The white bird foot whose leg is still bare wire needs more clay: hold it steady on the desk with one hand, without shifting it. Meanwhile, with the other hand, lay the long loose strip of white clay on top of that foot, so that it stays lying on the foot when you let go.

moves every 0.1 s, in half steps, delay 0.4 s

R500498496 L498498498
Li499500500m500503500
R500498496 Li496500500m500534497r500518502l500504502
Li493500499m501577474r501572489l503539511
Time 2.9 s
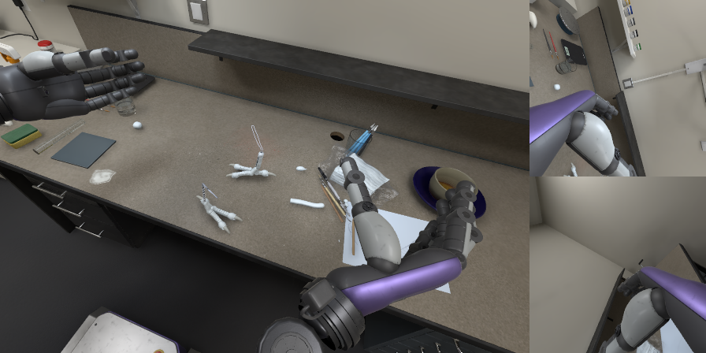C549 R567586321525487596597505476168t526482716i537682718m507683719r478684713l451681680e550606147 L421574400595483527517457411168t526518716i537318718m507317719r478316713l451319680e270651330

Li491500499m503595433r503603448l510593492
Lm503569425r504589407l513606444
Lm503529446r504541418l509569421
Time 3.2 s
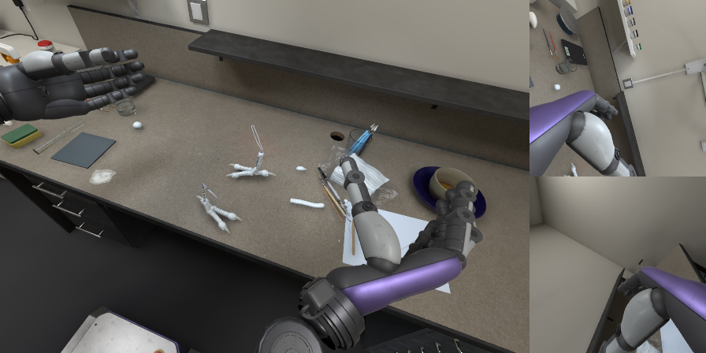C549 R567586321525487596597505476168t526482716i537682718m507683719r478684713l451681680e550606148 L421574400595483527517457411168t526518716i537318718m507317719r478316713l451319680e270651330

Ll503520437
Lm501502489l500500475
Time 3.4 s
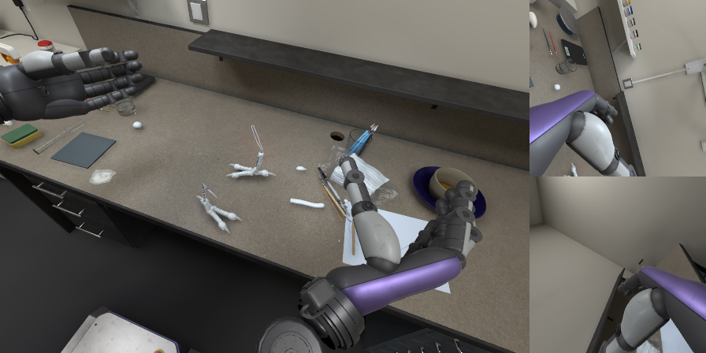C549 R567586321525487596597505476168t526482716i537682718m507683719r478684713l451681680e550606148 L421574400595483527517457411145t526519716i531318718m507376705r478365710l453344689e270650330

Lm500500492r500500497l500497492
Ri499500500m500498500 Ll501498495
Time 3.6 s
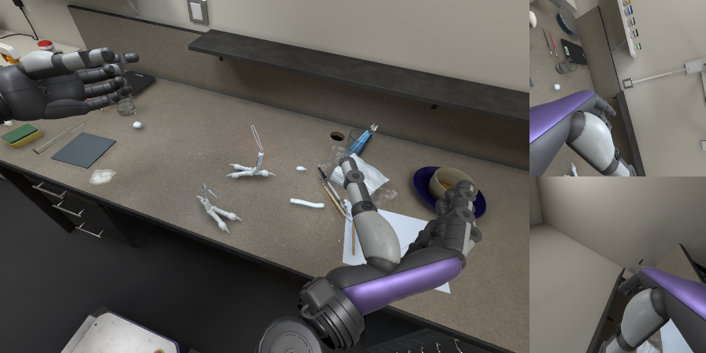C549 R567586321525487596597505476168t526482716i537682718m507683719r478684713l451681680e550606148 L421574400595483527517457411125t526519716i527318717m509418658r481422661l460413671e270650330

Ri497500500m500474499r500486502l500497501
Ri493500500m500429477r500435492l503465511
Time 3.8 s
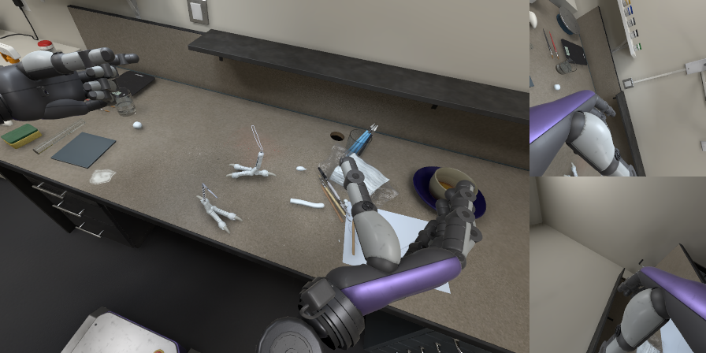C549 R567586321525487596597505476168t526482716i537682718m507683719r478684713l451681680e550606148 L420574400595483527517457411122t526519716i527318717m511424638r482430619l463434615e270650330

Ri491500499m502406438r503392446l509411496
Rm504425417r504408412l513393449
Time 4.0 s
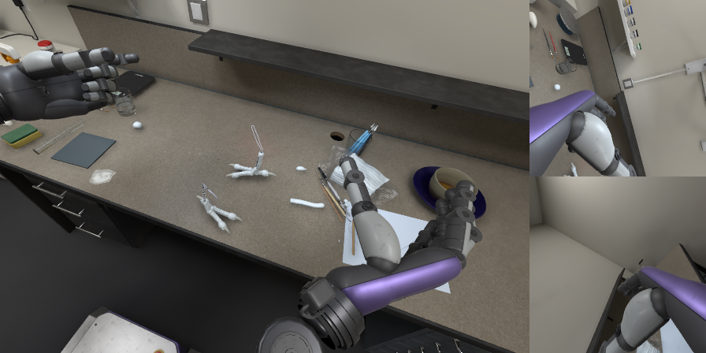C549 R567586321525487596597505476168t526482716i537682718m507683719r478684713l451681680e550606148 L421574400595483527517457411122t526519716i527318717m511425632r482430617l462433609e270650330

Rm503465437r504455416l509428417
Rr501493455l503476433
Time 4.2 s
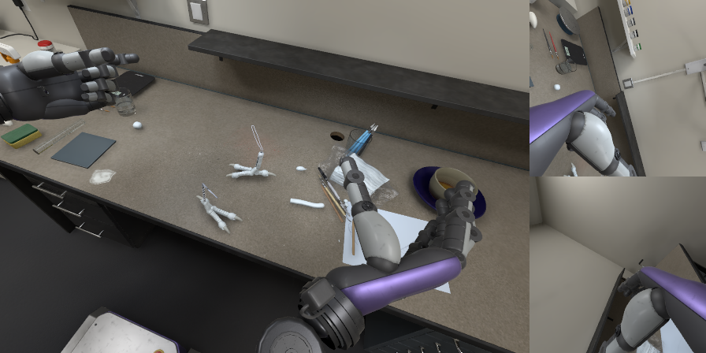C549 R567586321525487596597505476168t526482716i536682718m507677719r478681713l451680680e550606148 L421574400595483527517457411122t526519716i527318717m511424630r482430616l463431606e270651330

Rm501499492r501500487l500500473
Rr500500496l501502493
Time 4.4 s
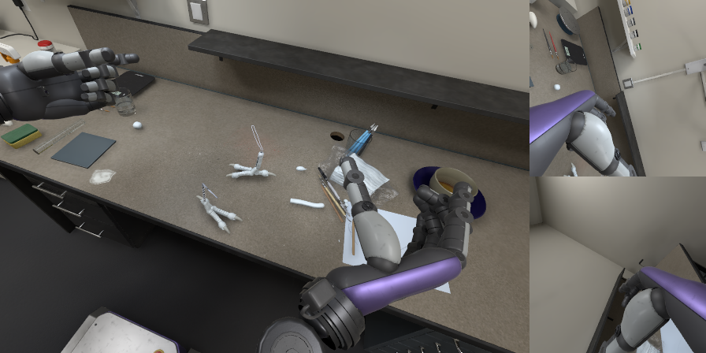C549 R567586321524487596597505476138t526482716i530681718m507611695r479614702l454639691e550605148 L421574400595483527517457411122t526519716i527318717m511424630r482430616l463431605e270651330

Rt500502501i499496501r500501498l501502495 L500498496t500498501i500509502
R500506502502498500500t500510502i499488501r500501498 L503506494500500502500t500490501i500518502e513508489
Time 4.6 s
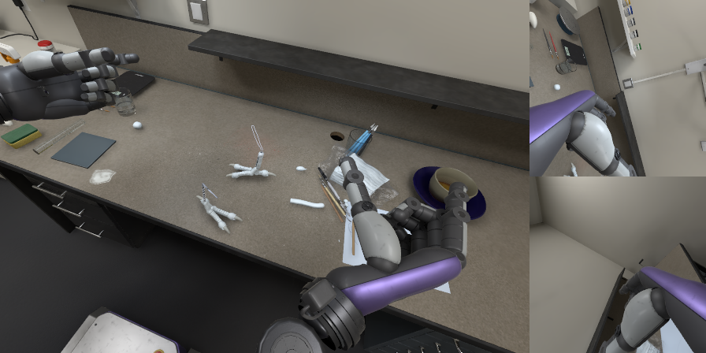C549 R567586321524487596597505476121t526481716i527678719m510577638r482570631l463566637e550605147 L421574400595483527517457411122t526519716i527318717m511424630r482430616l463431605e270651330

R497518512502494500500t500511501i500488500 L509516489500502504500t500487502i500517502e525522473
R497540528502488498500t500513501i500492499 L520534484503504510500t500486501i500513500e518518478
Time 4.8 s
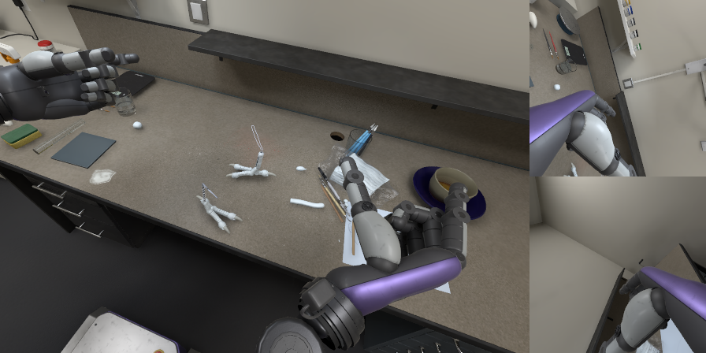C549 R567586321525487596597505476120t526481716i527678719m511576632r482570618l462567609e550606148 L421574400595483527517457411122t526519716i527318717m511424630r482430616l463431605e270651330

R494562543500480496500i500492499 L532552477504508516500i500511500e500502496
R493574551497472492500i500488500 L538560474506510521500i500511500e486486516
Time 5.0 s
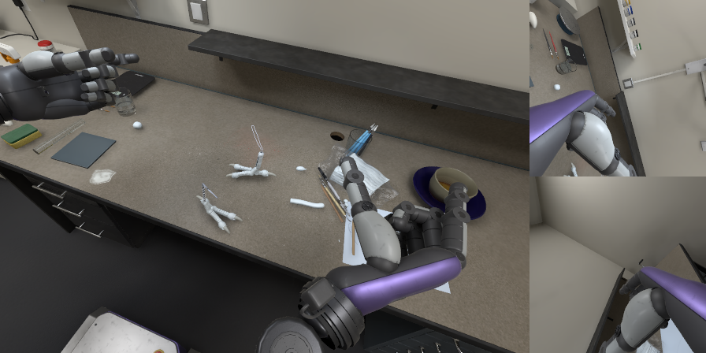C549 R567586321524486596597505476117t526482716i526675720m511577630r482570616l463568605e550606148 L421574400595483527517457411119t526518716i527323719m511424630r482430616l463431605e271651329

R493582551493468491500i500488500 L537564472509514527500t500496498i500512500e479476534
R495578547487468487500t499502498i500488500 L534560474511516529500t500490500i500512500e475466549
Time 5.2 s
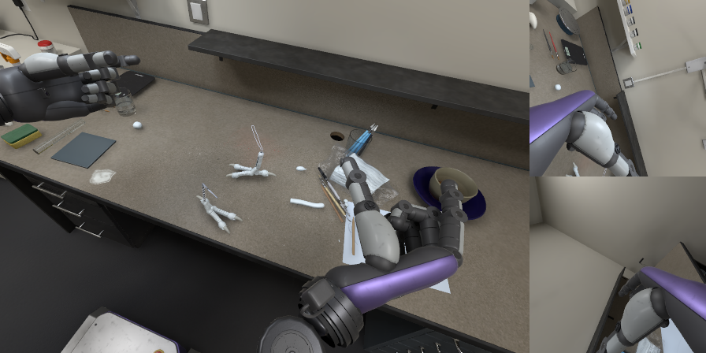C549 R567587323523486596597505478107t526488717i526666720m511577630r483570616l463569604e549607148 L421576399595484526517457411106t526511717i527335720m511424630r482430616l463431605e272653327

R496572541482468484500t500509499i500488500 L530552479511518531500t500488500i500511500e476456557
R495560533480470482500t500510500i500488500 L526542483511520531500t500488500i500512500e478450563
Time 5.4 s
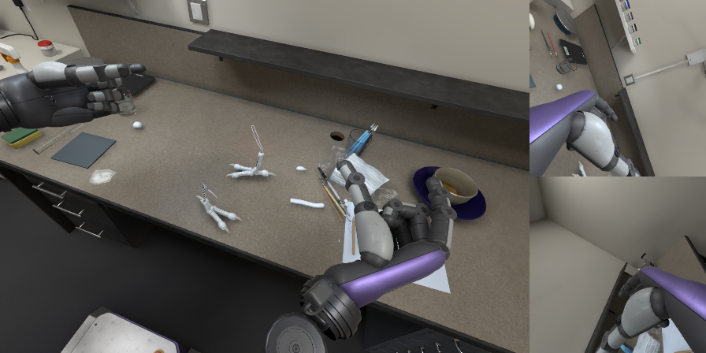C549 R566594329516485598599503484098t527496719i526663719m511577630r483570616l463569604e549608149 L425582397597490523517460410093t527502720i527341719m511424630r482430616l463431605e272654326

R497554526478472482500t500511500i500488500 L524538483511522531500t500489500i500512500e481446566
R499552526474474481500t500512500i500488499 L523538486511522531500t500489500i500512496e485444566
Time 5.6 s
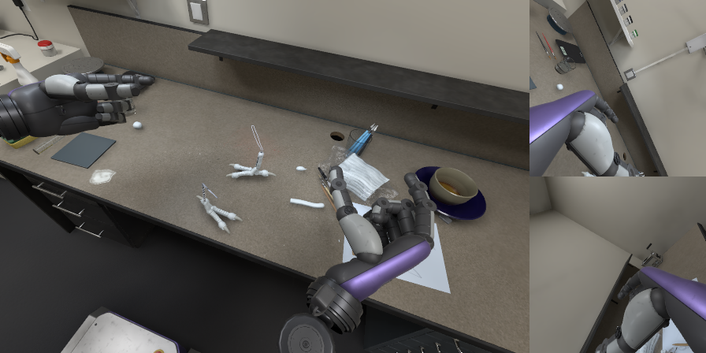C549 R564602335504485599600499496092t527498718i526654719m511577630r483570616l463569604e549608149 L429590394598499519517465408089t527502718i527348720m511424630r482430616l463431605e271652328

R499546524476476478500t500511500i500488493 L523534486513522529500t500489500i500512488e491442563
R496540521476476478500t500511500i501488487 L521530488513522529500t500489500i501512482e494440561
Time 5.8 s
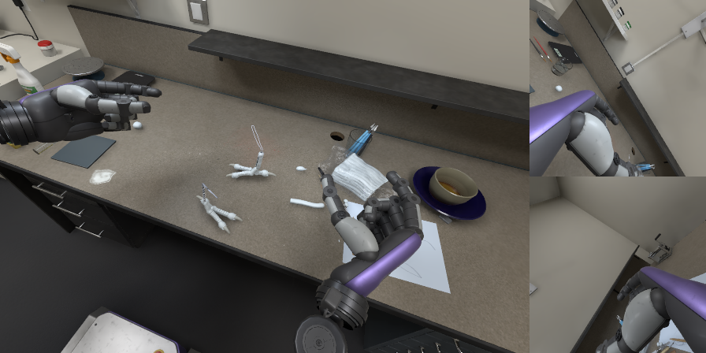C549 R563611341491489599599492508085t526501718i526647719m511577630r483570616l463569604e550606149 L433597391599508513515471406077t527493718i527356720m511424630r482430616l463431605e268649333

R496538519474476479500t500511500i502488480 L521528488513522529500t500489500i502511483e498440559
R498532518476478478500t500511500i502490486 L519528488515522529500t500489498i502509490e502440558
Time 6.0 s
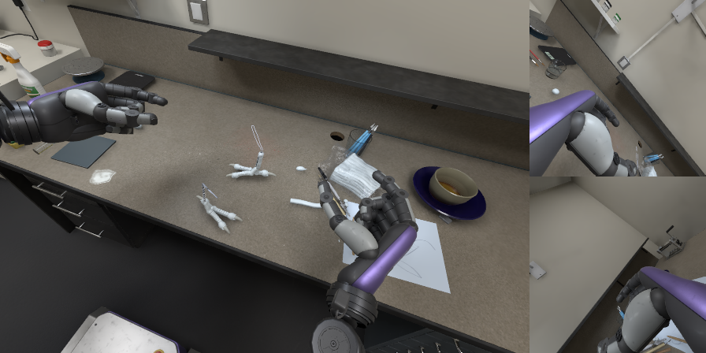C549 R561617344480496598597486520074t526508718i526639719m511577630r483570616l463569604e553602150 L436602389598519507511476404067t527487718i527364720m511424630r482430616l463431605e267644338

R497534514475478476500t500511499i502490492 L519530488515522529500t500489491i501503496
R497532512475480476500t500511493i501491499 L519530488513522529500t501489486i500503499
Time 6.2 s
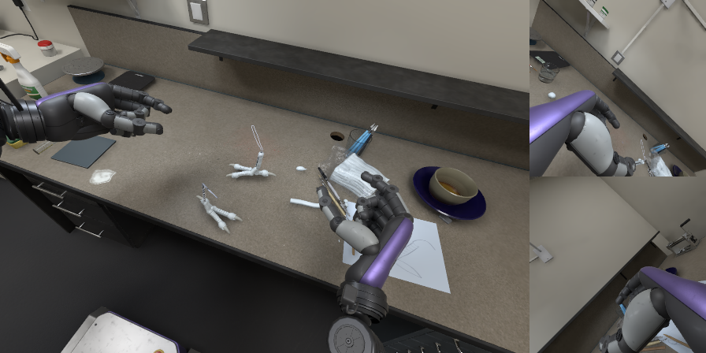C549 R560623348470505595593480530062t526516718i526630717m511576630r483570616l463569604e556598152 L439607388596529501506482402056t527480718i527373715m511424630r482430616l463431605e265639344

R497528512475480476500t501512487i501494499 L521526488513524527500t502489482
R495526513475480476500t502512484i501496500 L519528486513524525500t502489486
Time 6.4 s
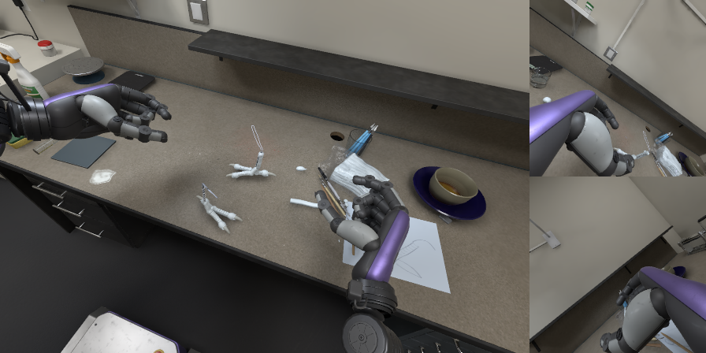C549 R559628350462516591588476541051t526522718i528622706m511576630r483570616l463569604e558595154 L441611386592539495500487401045t527473718i528380702m511424630r482430616l463431605e265633350

R495526513475482476500t502512484i500498500 L521530486515524525500t500493499i500504499m500500499r500499498l500500498
R495524511475482476500t502510490e520494554 L521532486515524525500t498505505i500501500m500499500r500499500l500500499e528446539
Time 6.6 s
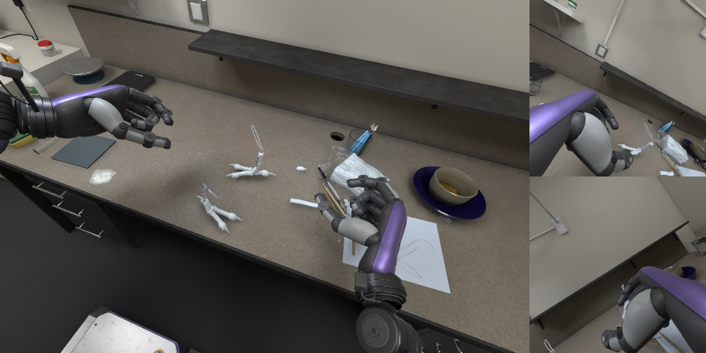C549 R557633353455526585581472551042t526529718i529616698m511576630r483570616l463569604e560593156 L443615385587548491493493400035t527466715i529384698m511424630r482430616l463431605e266628355

R499526508475482476500t501507495e510512553 L522534484513524525500t499503501
R499526510475482476500t500505499e506524558 L522536482512524523500t501499494r500500501
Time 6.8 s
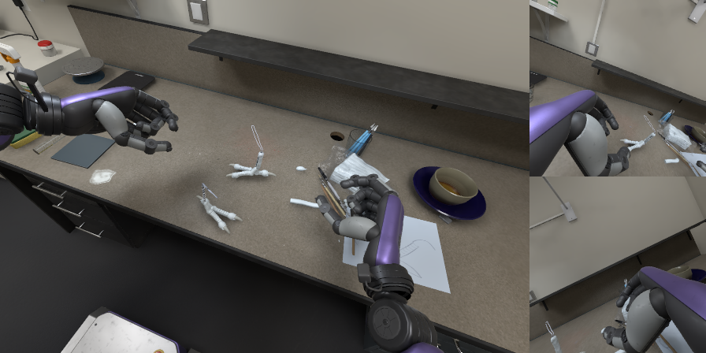C549 R556637355451538579574470560030t527537712i530611698m511576630r483570616l463569604e561592158 L445619383581557486485497401027t528458704i529385698m511424630r482430616l463431605e268622359

R493520515475482476500t500505500e507528566 L524540479512526523500t502494493m500500501
R490522515473484475500t499494502i500498499 L526548477512526523500
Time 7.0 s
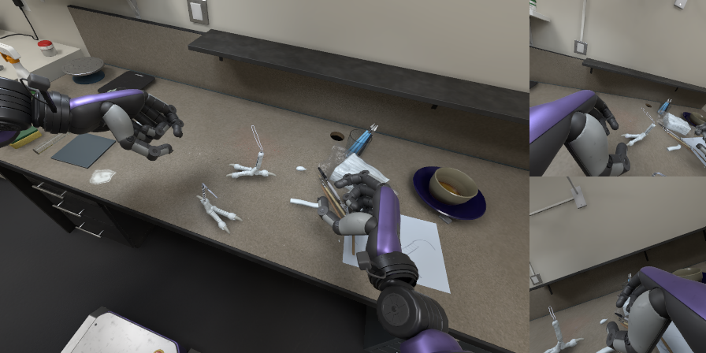C549 R554640357449548571567470568022t528545701i530610698m511576630r483570616l463569604e563591162 L447624381574565483477500403021t529452698i529385698m511424630r483430616l463431605e270618363

R486518516473486475500t500503500i500499500 L528552475512526521500
R482516516473488477500 L531560469512528519500
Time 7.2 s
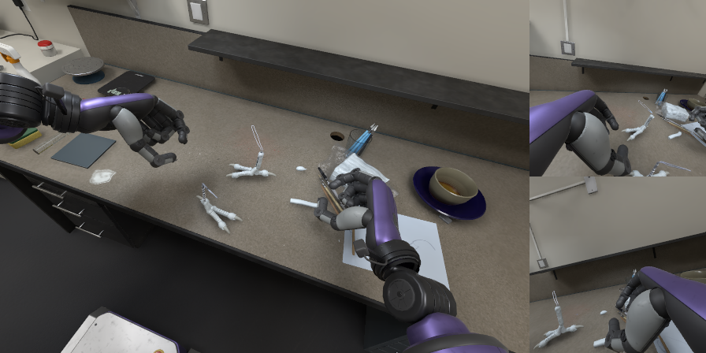C549 R553645358448561559556472578016t529551696i530610698m511576630r483570616l463569604e565591168 L450630379563574479466503406026t527457701i529385698m511424629r483429616l462431604e274610369

R478518518473488477500 L533570468510528517500e553486507
R474522521473488477500 L533574468508524515500e553492503
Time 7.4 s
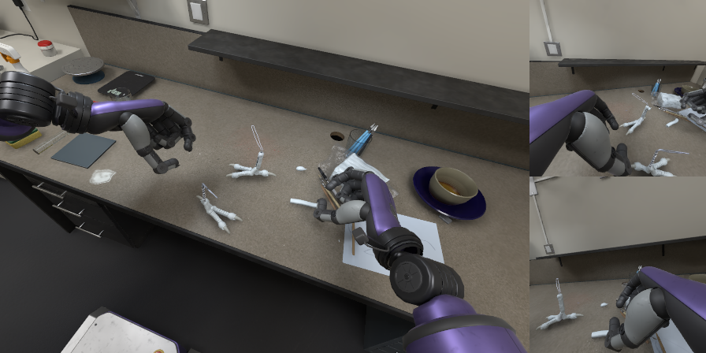C549 R552649360449571549548476584014t529553696i530610698m511576630r483570616l463569604e566591174 L452635377554581477456504410021t529452696i529385698m511424630r483430616l462431604e279606371

R474526519474490479500 L531568471507520511500i501504499m500500499r500500499l501500499
R479524514478492482500 L521552474507516507500t499503500i500501500m500499500r500500499l501500500
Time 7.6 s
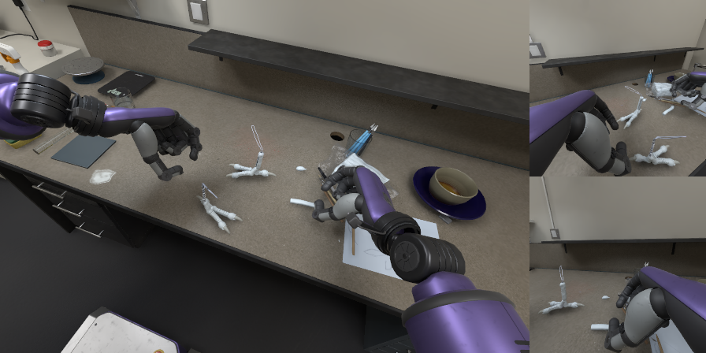C549 R551651360452578540542480588017t529550697i530609698m511576630r483570616l463569604e567592177 L454640375547585475449503414020t529451695i529385698m511424630r483430616l462431604e281605372

R487520509487494487500 L514532482505508506500t500500501r500500501
R494510503493496493500 L505512491504502502500t500499500m500500501r500500501
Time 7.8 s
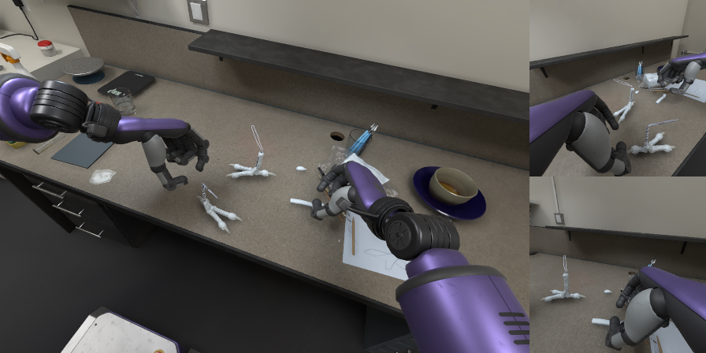C549 R549654362456585529537487592012t529555696i530609699m511576630r483570616l463569604e567594185 L457649371537589474439502421020t529451695i529385698m511424630r483430616l462431604e287603373

L501500494502500500500i500504499m500500499r500500499l500500499
Li500499500m500500501r500500499l501500500
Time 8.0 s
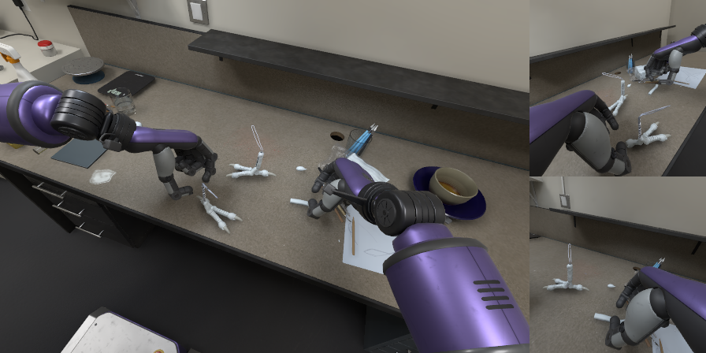C549 R546658363462591517532495595011t529555696i530609699m511576630r483570616l463569604e566596194 L460657369530591473432500426020t529451695i529386698m511424630r483430616l462431604e292602373

Lt500499500i500499500
Lm500500501r500500501l500500501
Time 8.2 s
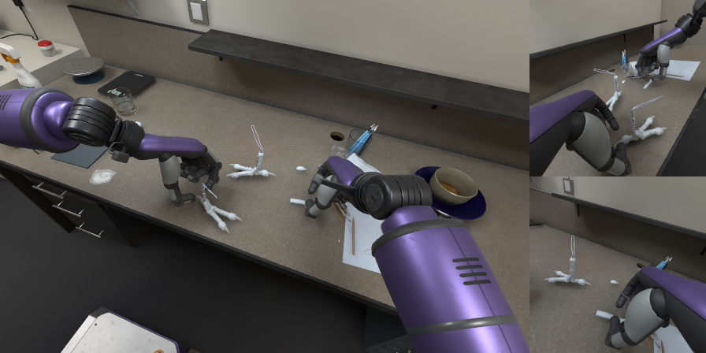C549 R545661364466594510529500596011t529555696i530609699m511576630r483570616l463569604e566598200 L461661367526593473429499429022t529453696i529386698m511424629r483430615l463431604e295603373

hold
hold
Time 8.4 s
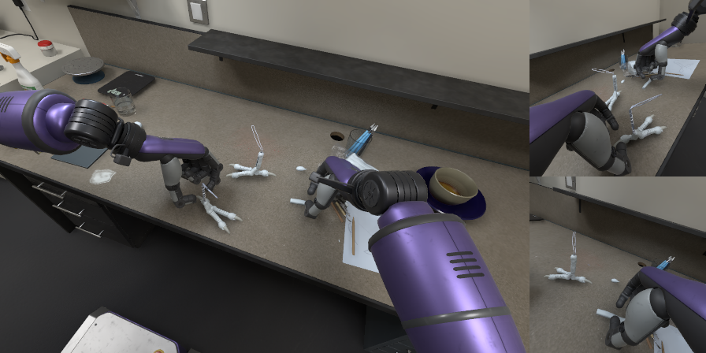C549 R545661364467594509529501596011t529555696i530609699m511576630r483570616l463569604e566598201 L462662366526593473429500430020t529451696i529386698m511424630r483430616l463431604e295603373

R498496496 L500498496
L500498496l501500500
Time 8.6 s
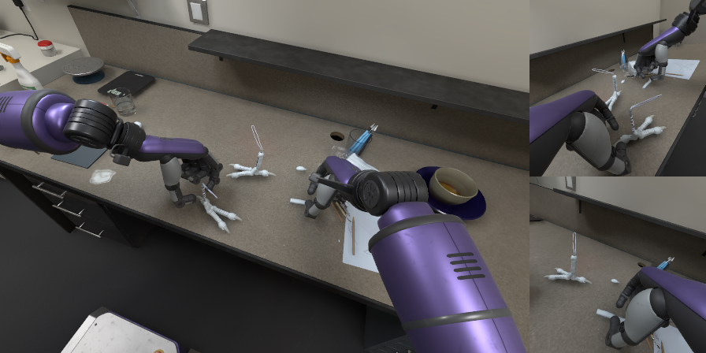C549 R545661364467594509529501596011t529555696i530609699m511576630r483570616l463569604e566598201 L462662366526593474429500429020t529451695i529386698m511424630r483430615l463431604e295603373

hold
hold
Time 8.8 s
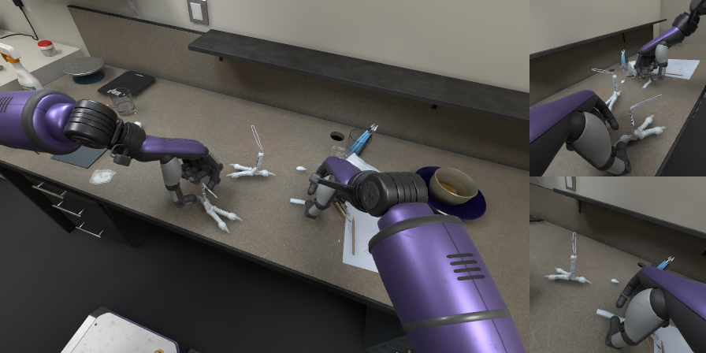C549 R545661364467594509529500596011t529555696i530609699m511576630r483570616l463569604e566598200 L462662366526593473429500429020t529450696i529385698m511424630r483430616l462431604e295603373

R502508500t500501500i500498500 L503508494t500499500i500501500
R502520502t500501499i500497499m500500499 L507518491
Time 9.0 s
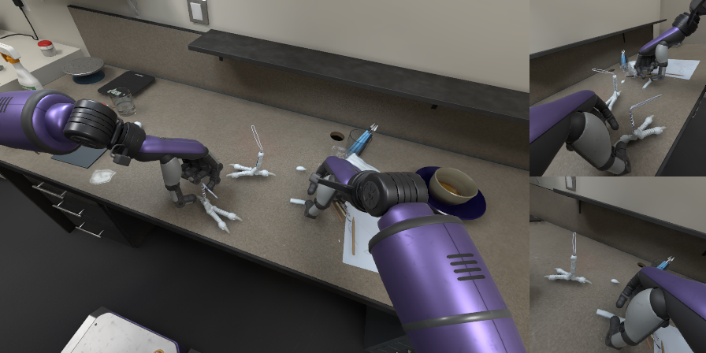C549 R545661364467594509529500596011t529555696i530609699m511576630r483570616l463569604e566598200 L462662366526593473429500429020t529450696i529385698m511424630r483430616l462431604e295603373

R502526500t501504498i501493497m500500496r500500496l501500497 L509522489
R502524500t500500499i500497499m499500500r500500499l501500500 L507520491
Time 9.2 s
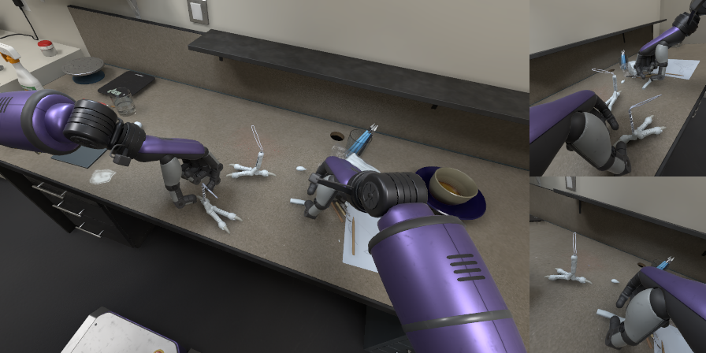C549 R545661364467594510529500596011t529555696i530609699m511576630r483570616l463569604e566598200 L462662366526593473429500429020t529450696i529385698m511424630r483430616l463431604e295603373

R500516498t501503499i501495498m500500498r500500497l500500498 L505514491
R498512496t500499501i500502501m500500503r500500502l500500502 L503510494
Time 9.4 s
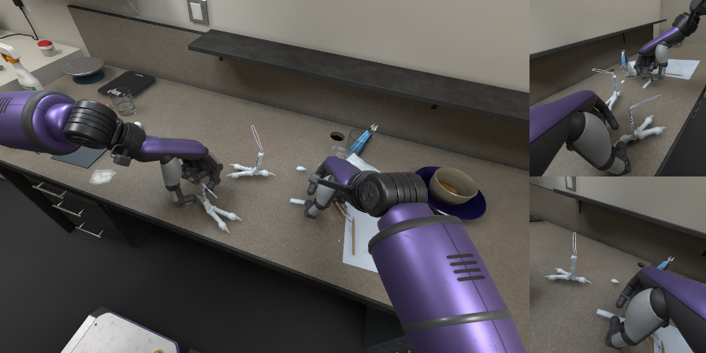C549 R545662364467594510529500596011t529556696i530609699m511576630r483570616l463569604e566598200 L462662366526593473429500429019t529450696i529385698m511424630r483430616l463431604e296603372

Rr500500502
R500500498i499503501
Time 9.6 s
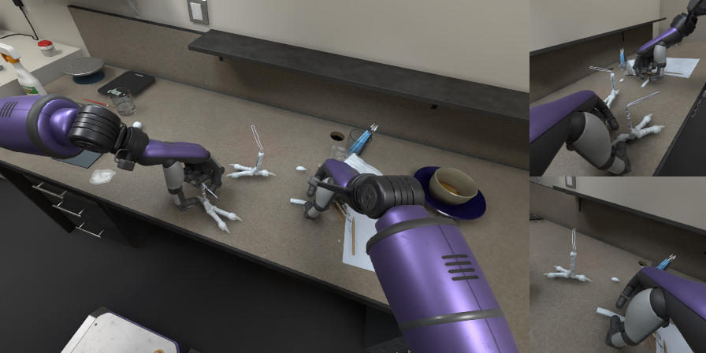C549 R545665365467594509529501596008t529557695i530607698m511576629r483570615l463569604e565600201 L463665365526593473429499429018t529450696i530386698m511424630r483430616l463431604e297605371

L498498498
hold
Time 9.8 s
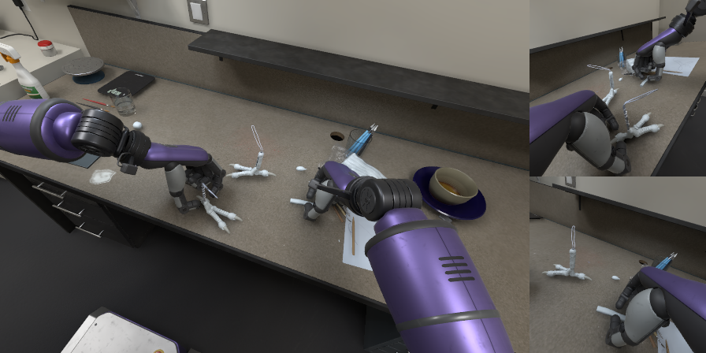C549 R545667365467594509528501596007t530558694i531605697m511576628r483570614l463569603e565601201 L464667364526593473429500429018t529449696i530386698m511424630r483430616l463431604e297606371

hold
hold
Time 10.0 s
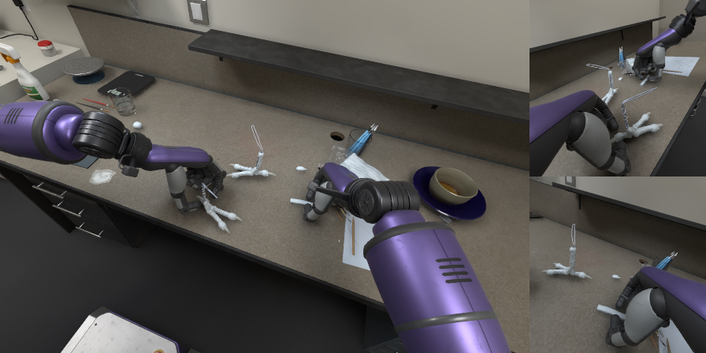C549 R545668365467594510529500596008t530557695i531606698m511576630r483570615l463569604e565601201 L464668364526593473429500429018t529449696i530386698m511424630r483430616l463431604e298607370

Rt499506500i500495500 Lt500495500i500505500
hold
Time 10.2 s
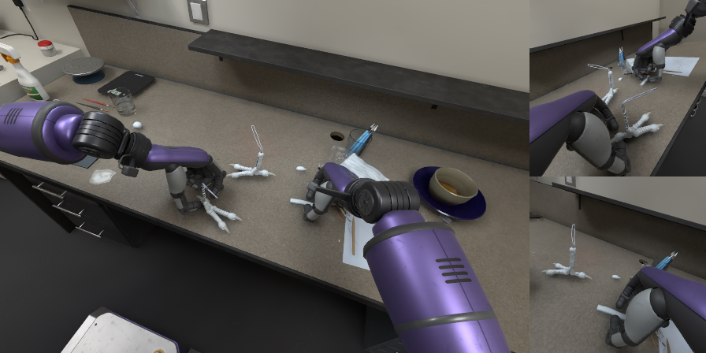C549 R545668365467594510529500596008t530557695i530607698m511576630r483570616l463569604e565601201 L464667364526593473429500429018t529449696i530386698m511424630r483430616l463431604e298607370

Rt500505500 Li500505500
Rt500502500i500495500 Lt500498500i501505500
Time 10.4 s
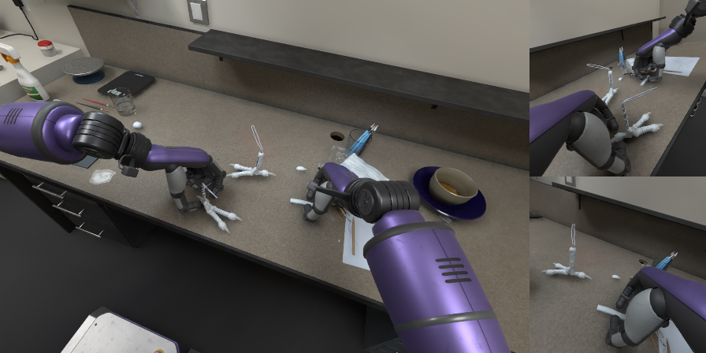C549 R545668365467594510529500596008t530557695i530607698m511576630r483570616l463569605e565601201 L464668364526593473429500429018t529449696i530386698m511424630r483430616l463431604e297607370

Ri501495500 Lt500498500i501505500
Rt500502500i501495500 Lt500498500i501506500
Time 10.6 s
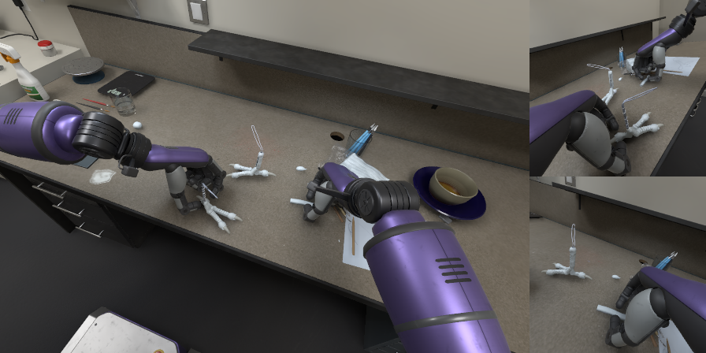C549 R545668365467594510529500596007t530558695i530607698m511576630r483570616l463569605e565601201 L464668364526593473429500429017t529449696i530387698m511424630r483430616l463431604e297607370

Rt500503500i501495500 Lt500497500i500506500
Ri500495500 Lt500497500i500506500
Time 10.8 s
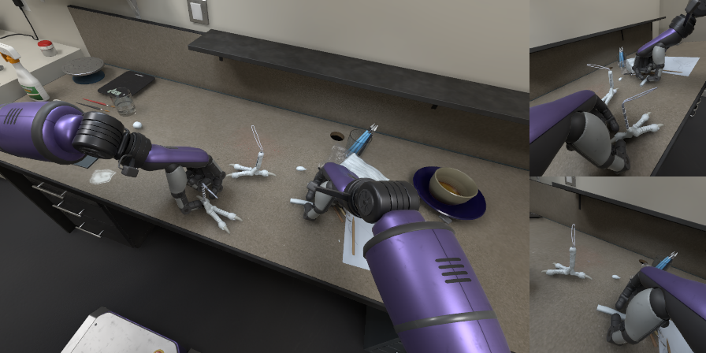C549 R545668365467594510529500596001t529562695i531603698m511576630r483570616l463569605e565601201 L464668364526593473429500429012t529445696i530390698m511424630r483430616l463431604e297607370

Rt500504500i500494499 Lt500497500i500506500
Rt500501499i500497498m499500500l501500499 Lt500497500i500501499
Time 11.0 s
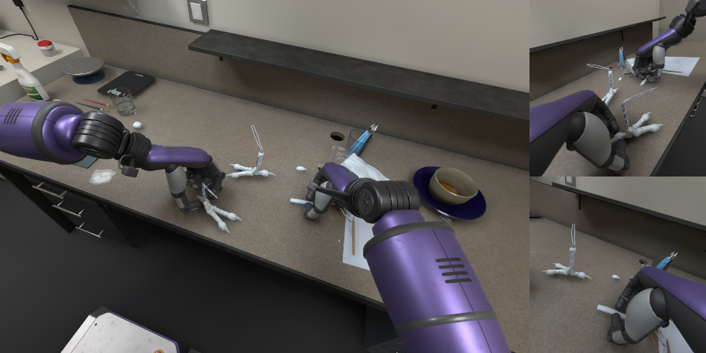C549 R545668365467594510529500596000t529563695i531601698m511576630r483570616l463569605e565601201 L464668364526593473429500429009t529444696i530393698m511424630r483430616l463431604e297607370

Rt500503499i501495498m500500496r500501496l501500496 Lt500500499i500503498m500500499r500500498l500500499
Rm500500494r500500495 Lt500500499m500500495r500500495l500499496
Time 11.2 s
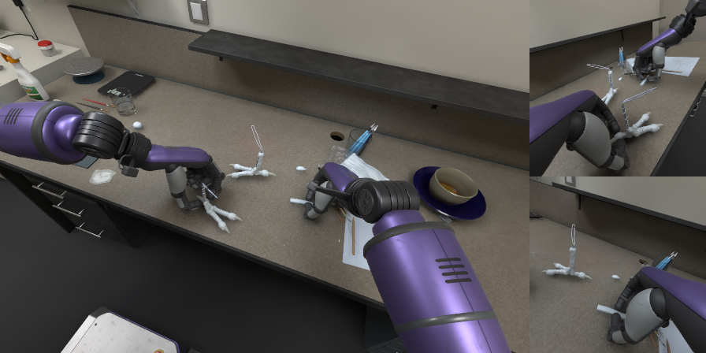C549 R545668365467594510529500596000t529563696i531599699m511576630r483570616l463569605e565601201 L464668364526593473429500429006t529442696i531396699m511424630r483430616l463431604e297607370

Rr500500495l501500496 Lt500499499i501504499m500501494r500500495
Rm500500495r500501495l500501496 L500500496t500497499m500501494r500500495l501499496
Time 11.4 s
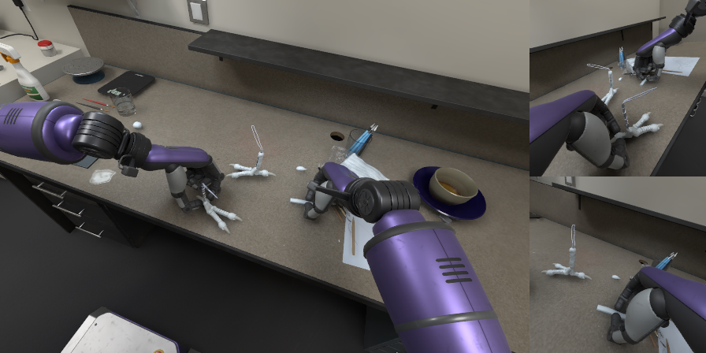C549 R545668365467594510529500596000t529564696i531599700m511576630r483570616l463569605e565601201 L464668364526593473429500429004t529441696i531398699m511424630r483430616l463431604e297607370

Ri500496498m500501496 Lm500500495r500499496l501499496
Rm500501496r499501497l500501497
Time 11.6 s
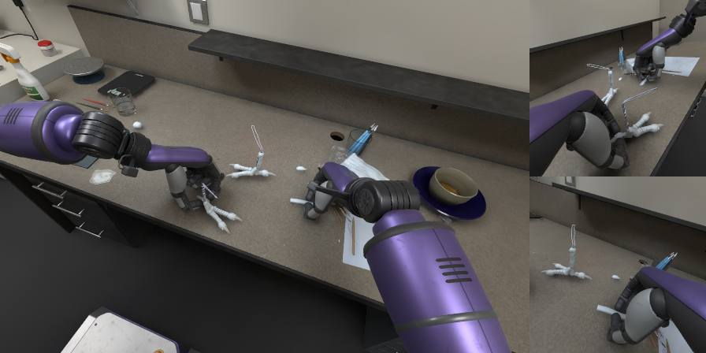C549 R545668365467594510529500596000t529563696i531598699m511576629r483570615l463569603e565601201 L464668364526593473429500429003t529441696i531398698m511424630r483430616l463431604e297607370

Rr499501498 Lm500499497r499498497
hold
